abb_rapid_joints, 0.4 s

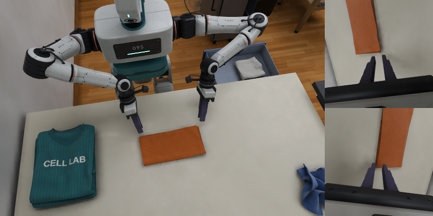R joints 127 20 -127 130 -108 51 23, 416 -55 866, 44 14 -89, 90 -1 44, 22. L joints 111 79 -119 143 -121 61 -22, 411 249 860, 52 -15 -84, -85 1 -53, 22. Torso joints 278. Base. Camera 843 -6 1871, -45 7 -89, 18 98 -2
T_ROB_R: MoveAbsJ [127.0,20.4,-126.7,129.9,-107.9,51.2,23.0], vmax, fine, tool0;
T_ROB_R: g_MoveTo 22.3;
T_ROB_L: MoveAbsJ [111.4,79.3,-119.1,142.7,-120.6,61.0,-21.8], vmax, fine, tool0;
T_ROB_L: g_MoveTo 22.0;
Set_torso [278.1];
Set_base [0.0,0.0,0.0];

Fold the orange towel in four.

T_ROB_R: MoveAbsJ [127.9,22.2,-126.8,129.2,-104.1,50.3,18.8], vmax, fine, tool0;
T_ROB_L: MoveAbsJ [112.1,77.1,-117.9,142.2,-118.3,62.9,-18.5], vmax, fine, tool0;
